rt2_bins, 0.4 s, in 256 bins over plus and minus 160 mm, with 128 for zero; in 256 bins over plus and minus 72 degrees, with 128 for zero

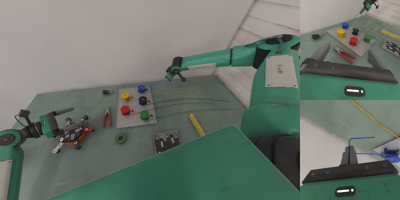R 690 -392 134, 50 -11 -86, -44 82 -36, 2. L 511 249 188, 39 -87 -30, -91 -41 1, 110. Base. Head -20 50. Camera 127 -25 642, 60 -22 -77, -34 -94 0

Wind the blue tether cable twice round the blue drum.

0 131 107 58 132 133 119 255 128 128 128 128 128 128 0 128 128 128 128 128
